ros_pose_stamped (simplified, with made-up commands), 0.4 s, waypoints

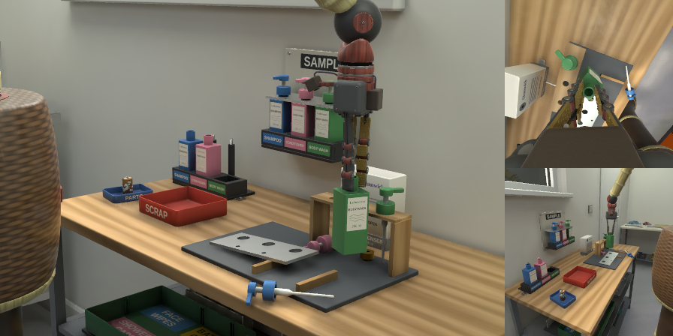R 676 -263 191, 0 0 -100, -80 -60 0, 22. Base. Camera -69 -1326 517, 44 87 -23, 89 -45 1
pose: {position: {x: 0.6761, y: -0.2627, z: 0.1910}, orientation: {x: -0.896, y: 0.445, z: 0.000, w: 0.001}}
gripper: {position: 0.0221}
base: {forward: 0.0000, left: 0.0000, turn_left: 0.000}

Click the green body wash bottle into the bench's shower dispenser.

pose: {position: {x: 0.6201, y: -0.1180, z: 0.2277}, orientation: {x: -0.821, y: 0.571, z: -0.002, w: 0.000}}
gripper: {position: 0.0150}
base: {forward: -0.0001, left: 0.0000, turn_left: 0.000}
